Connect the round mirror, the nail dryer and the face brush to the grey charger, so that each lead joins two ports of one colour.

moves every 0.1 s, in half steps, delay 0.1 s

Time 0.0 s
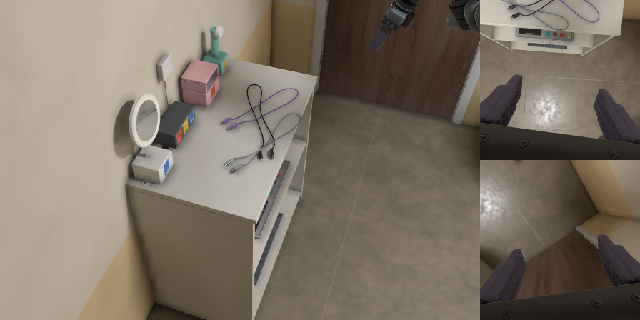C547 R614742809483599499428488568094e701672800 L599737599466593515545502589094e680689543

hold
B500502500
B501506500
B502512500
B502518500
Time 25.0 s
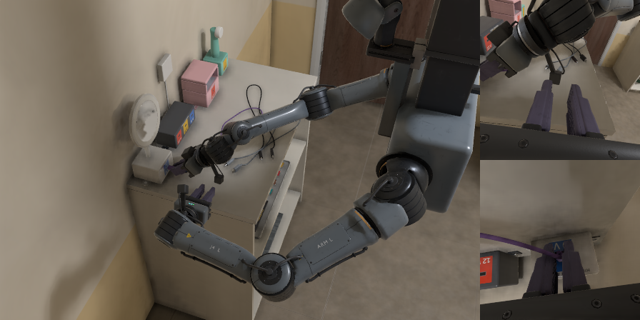C547 R442830554431567527465501406013e557787585 L471809515536526589593500462022e514775418

R489496505
R485496506500500503500e493488500
R483496507
R480494510
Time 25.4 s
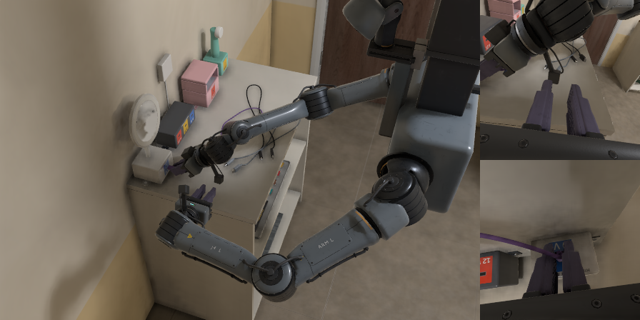C547 R442830554431568527464501407013e556786584 L472809515537526589593500462022e514775418

R475492510
R474492511
R469492512
R466490514
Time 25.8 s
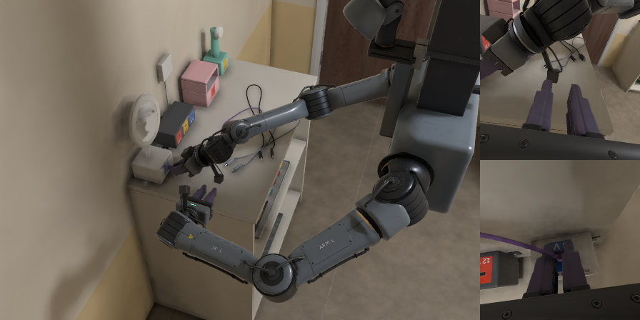C547 R442830554432568526465501406013e556786584 L473809514537526589593500462022e514775418

hold
hold
hold
R486496505
R503498498
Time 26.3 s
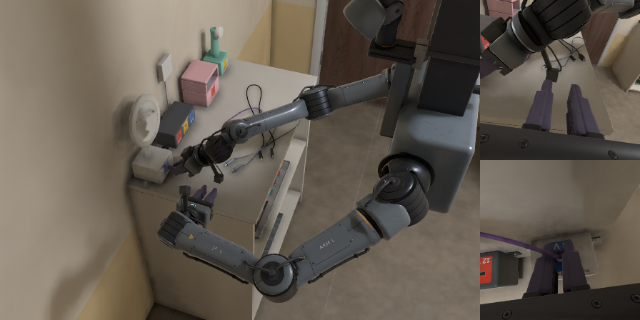C547 R442830554432569526465501406013e555785583 L473809514537526589593500462022e514775418

R505500497
hold
hold
hold
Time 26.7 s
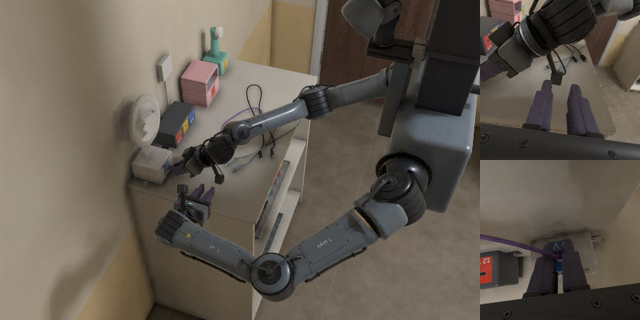C547 R442830553431567526465500406013e557787585 L471809515536526589593500462022e514775418

R498500501
hold
hold
R500500500500498500500
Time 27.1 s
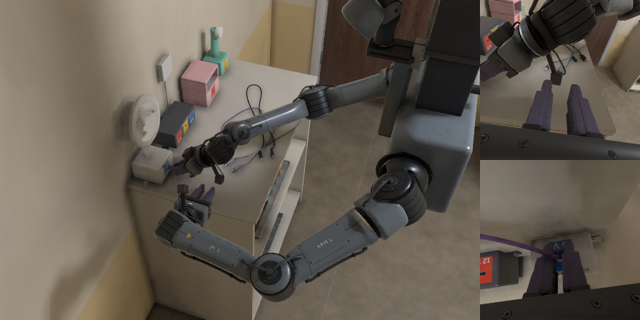C547 R442830553430567526465500406013e557787585 L471809515536526589593500462022e514775418

R498500501
R497502502499500498500
R496500501
R494500502
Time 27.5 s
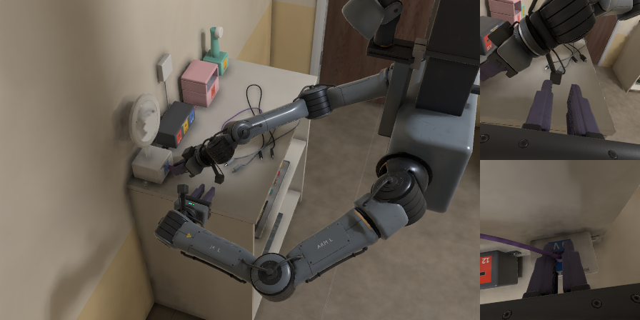C547 R442830554431567526465500406013e557787585 L471809515536526589593500462022e514775418

R491498501
R490496503
R485496503
R482494506
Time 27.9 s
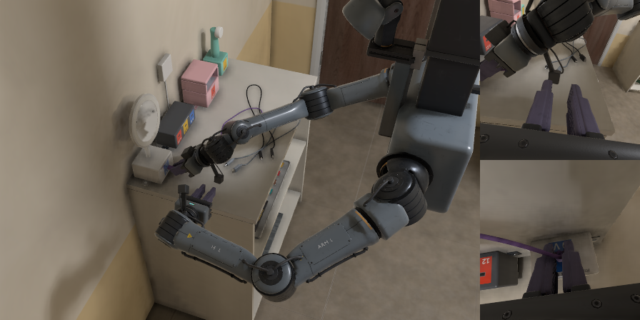C547 R442830554431568526465500406013e556787584 L472809515536526589593500462022e514775418

R479494505
R476492507
R471492508
R470492509
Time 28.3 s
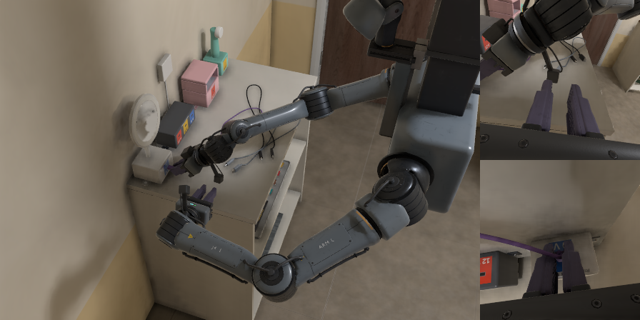C547 R442830554432569526465501406013e556786583 L472809515537526589593500462022e514775418

R467492512
hold
hold
hold
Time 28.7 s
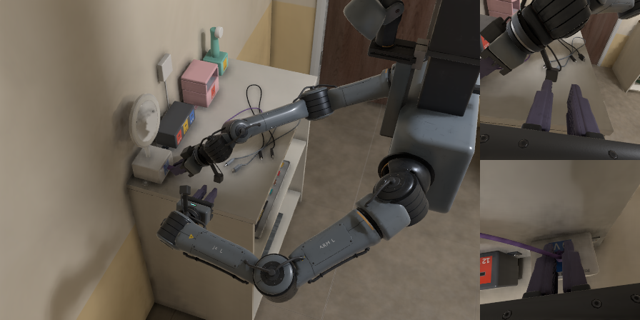C547 R442830554433569526465501406013e555785583 L473809514537526589593500462022e514775418

R486494505
R511498495
R517498493
R513498493502500503500
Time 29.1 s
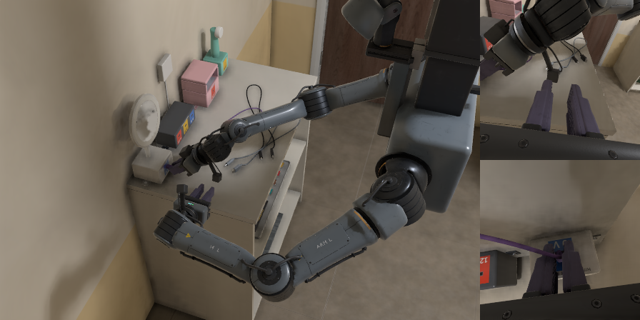C547 R441830554431568525465500406013e556787585 L470808515536526589593500462022e514775418

hold
R497498502
hold
hold
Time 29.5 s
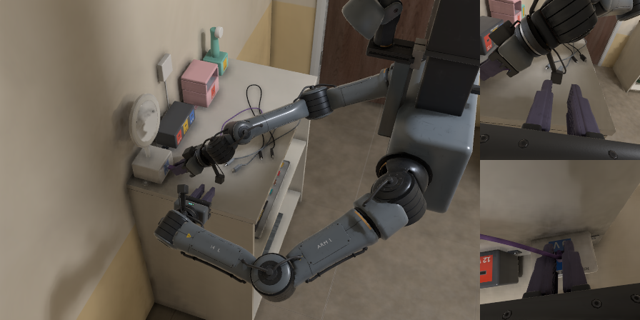C547 R442829554430567526465500406013e557787586 L471808515536526589593500462022e514775418

hold
hold
R496500501
R494502502
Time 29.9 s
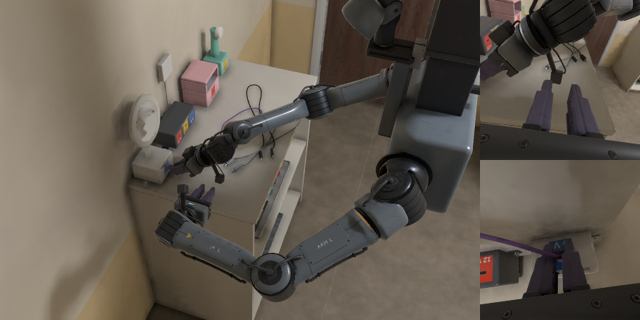C547 R442829554430567526465500406013e557787586 L471809515536526589593500462022e514775418

R494500502
R491498504
R488496504
R486496505
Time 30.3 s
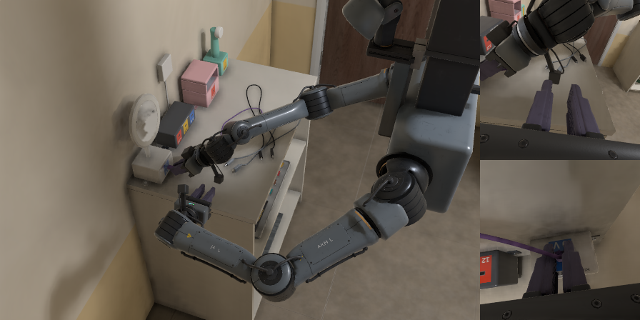C547 R442830554431567526465500406013e557787585 L472809515536526589593500462022e514775418

R483494507498500501500
R482494506
R480492507
R477492506
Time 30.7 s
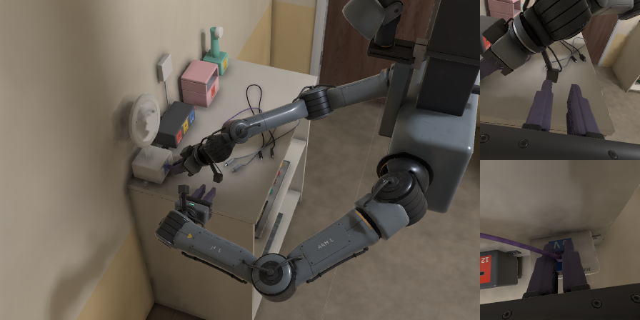C547 R441829554432568526465500406013e556786584 L472809515536526589593500462022e514775418

R477492506
R477492506
R476492507
hold
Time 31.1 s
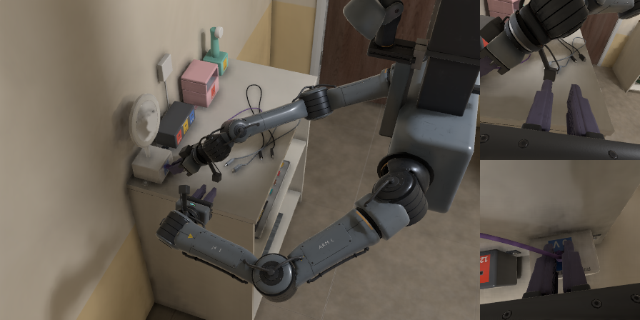C547 R440829554432569526465501406013e555785583 L472809515537526589593500462022e514775418

hold
R490498503
R502502499e507506517
R505502497
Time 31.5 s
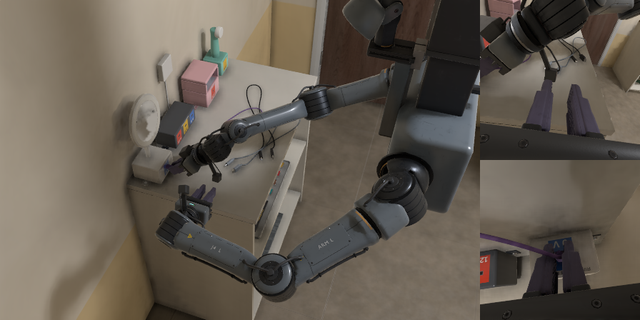C547 R441829554431568526465500406013e556786583 L471809515536526589593500462022e514775418

hold
R503502498
hold
R503502498500500500511
R502502499
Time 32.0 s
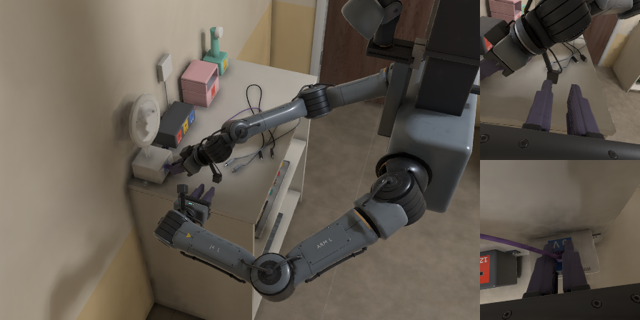C547 R441830554430567526465500406013e556786585 L471808515536526589593500462022e514775418

R500500500
hold
R502496499 L500500503
R521478492 L501500519
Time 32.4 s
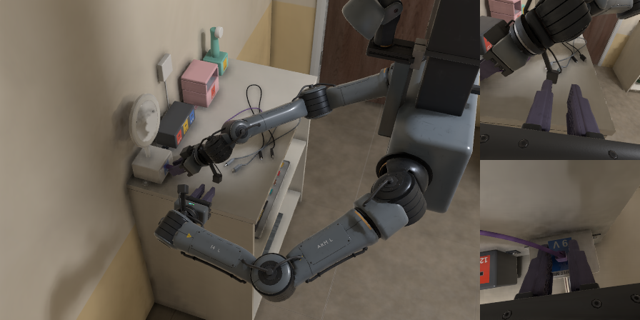C547 R441830554430567526465500406024e556786585 L471809515536526589593500462022e514775418

R545460490500498500500 L504502537
R562460515500488497500 L508504553
R567470543500476497500 L511504563
R564486570502468499500e568538584 L512504568
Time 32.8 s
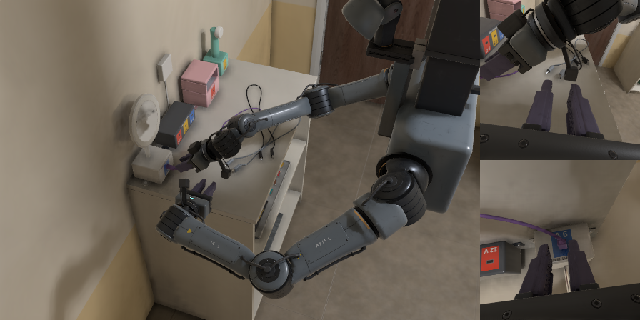C547 R449823554430567523469500405024e561791591 L472809522537526589593500462022e513776422

R562496583500464497500e572528586 L510504569
R560500587500462497500 L508502566
R557502587500462497500 L508502566500500500500
R560502587502462496500 L510504566
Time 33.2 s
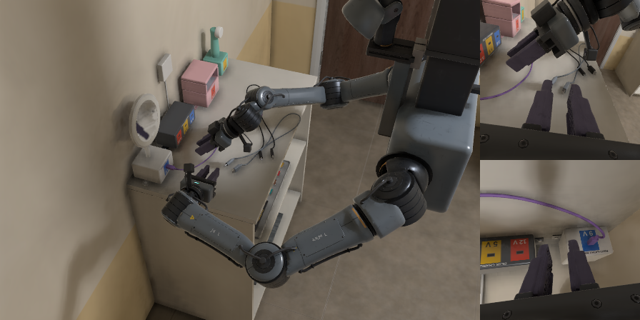C547 R463821570427568505494501400024e576798610 L474810537537526589593500462022e511779430

R562502586502462496500 L510504566
R562502586499460496500 L508504566500500500500
R563502588499460496500 L508502566
R563502588500460497500 L509504565
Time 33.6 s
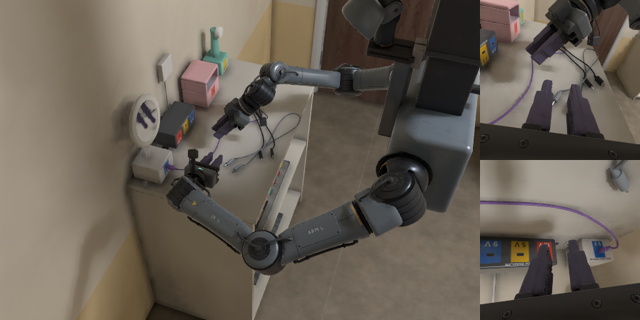C547 R476821589430570485523501403024e591796625 L477810551537526589592500462022e510781441

R563502588500462497500 L510504562
R564500587499462496500 L507502551
R563500585499462496500 L505500538
R553500575500466497500 L501502519
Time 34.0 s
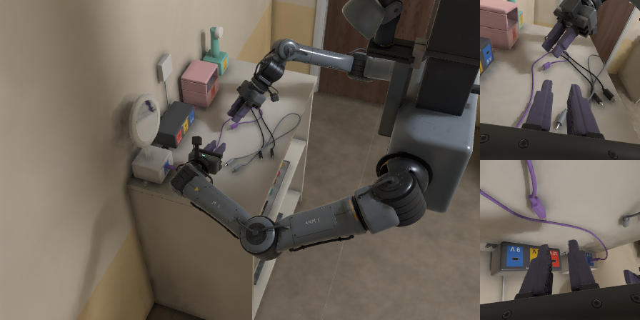C547 R491821608439572466550501413024e603789636 L479811565537526589592500462022e509781451

R543500560500474497500e514458527 L501502504
R525500531499484498500e508468519
R508500511500494500500
hold
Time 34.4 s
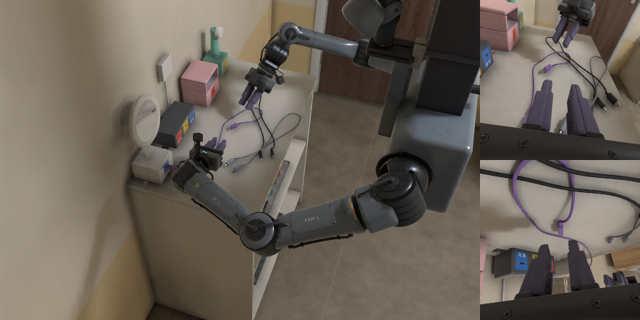C547 R500821621448572454566500425024e607781642 L479811567537526589592500462022e509781453

hold
R484518484500506500500e495506496
R472536471500510500500e487516489
R468544466500510500500
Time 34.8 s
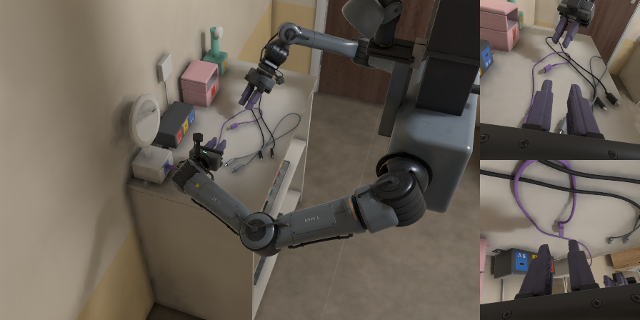C547 R499823620448572455565500424024e607781642 L479811567537526589592500462022e509781453

R470540472500508500500
R479532481500506500500
R487526489
R493524493
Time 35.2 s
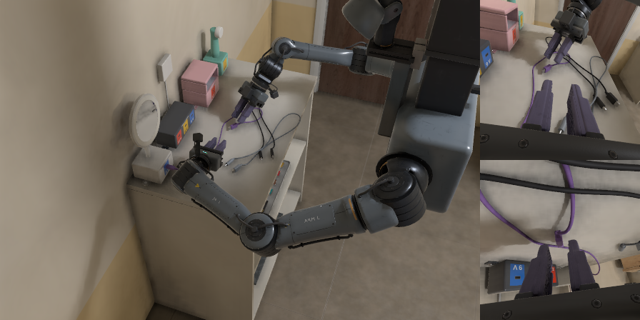C547 R493831613445572458561500421024e603786638 L479811567537526589592500462022e509781453

R493520493
R495512496
hold
hold
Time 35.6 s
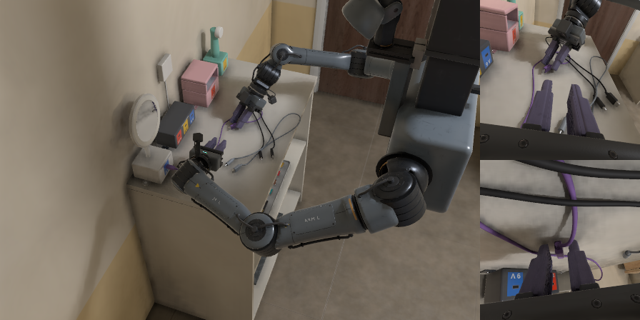C547 R491835612445572458561500420024e602788637 L479811567537526589592500462022e509781453

R500498500500500500476
hold
hold
hold
hold
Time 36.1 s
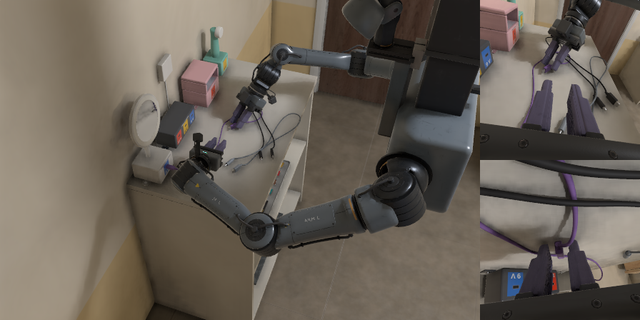C547 R491835612445572458561500420024e602787637 L479811567537526589592500462022e509781453

hold
hold
hold
R503468500498496501500 L501506512
R504440495497490502500 L501514526
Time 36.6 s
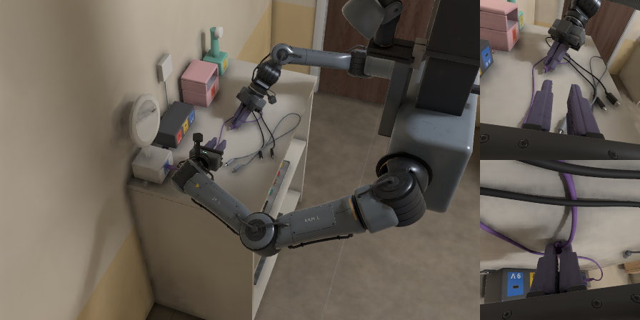C547 R491835612445572458561500420008e602787637 L479811567537526589592500462022e509781453

R497448482492480506500 L503518539
R489472464487470509500 L504522544
R486484453485466510500 L505522541
R485484454485466510500e454474491 L503520539
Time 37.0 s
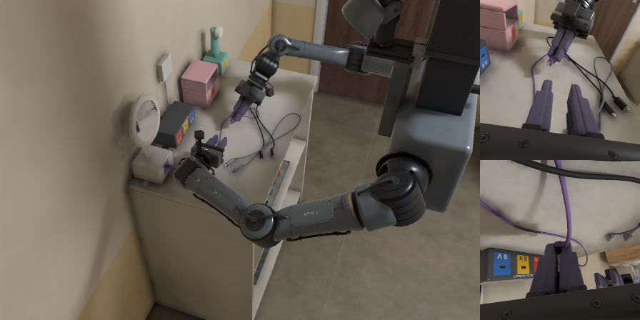C547 R490825608449567446571499430008e598784637 L480815574537526589592500462022e509780461

R484484457487466509500e449464490 L507516537
R487484460488466511500e444462486 L509512533
R490488463487470509500e448460486 L509510526500500500500
R492490471490476507500e454462484 L507506520
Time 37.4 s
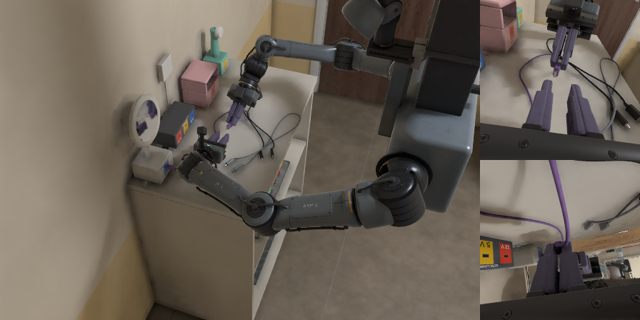C547 R487822598461557428587499451008e587778634 L481819582537526589592500462022e510780469

R494494485495486503500e469476488 L504502512
hold
L502502499
R502500499
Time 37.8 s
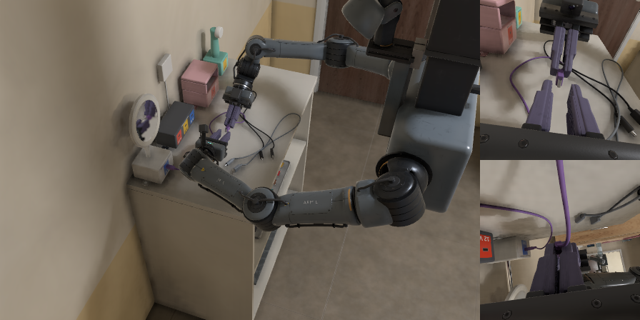C547 R486821595467552421592500462008e580772632 L482820585537526589592500462022e511780472

L500500500
hold
L503502510
L511508529
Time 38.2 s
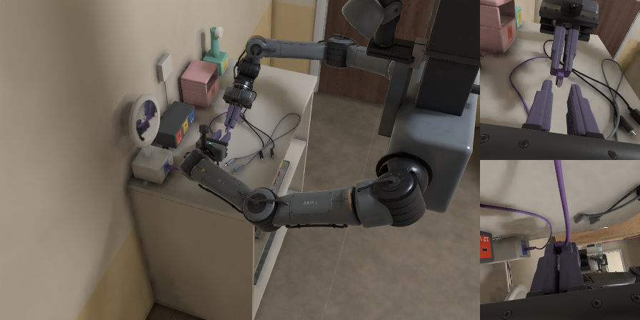C547 R486821594467552421592500462008e581772632 L482820585537526589592500462022e511780472

L516512536
L513508528
L505504514
L501502504
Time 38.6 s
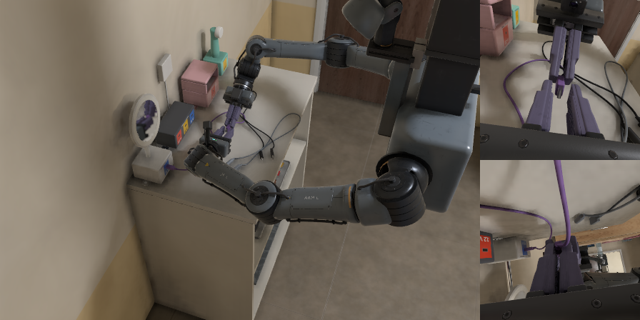C547 R486821595467552421592499461008e581772632 L485822592537526589592500461022e513780477

hold
hold
L500500500500500500478
hold
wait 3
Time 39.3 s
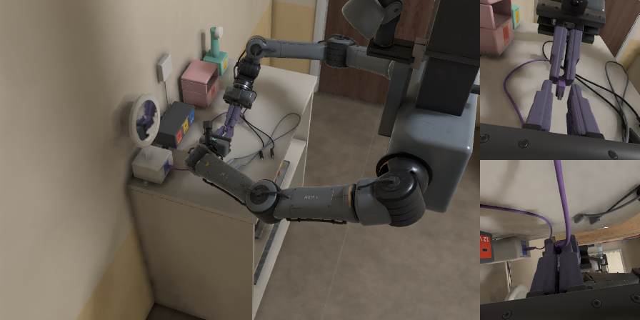C547 R486821594467552421592499461008e581772632 L485822592537526589592500462022e513780478

hold
hold
hold
R500498500501500502520
hold
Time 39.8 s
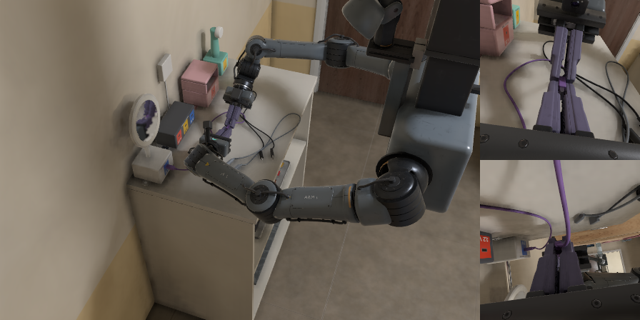C547 R486821594468552421592499462008e581772632 L485822592537526589592500462008e513780478

hold
R498500501
hold
hold
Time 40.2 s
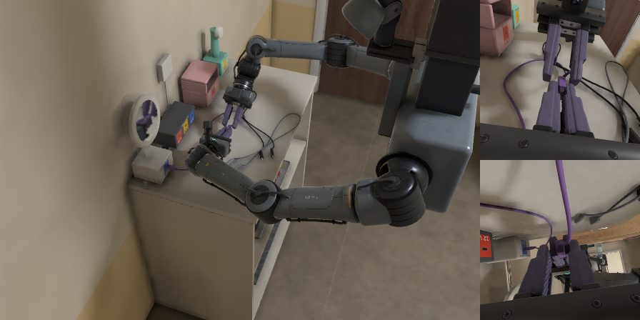C547 R486821595467553421592500462028e581772632 L485822592537526589592500462008e513780478

R500504500498500501500 L500500500492494479500
R498508501496500501500 L500500500475482441500
R497510500496500501500 L500500500465476417500
R496510501497500502500e498496501 L500500500463474411500e510496532
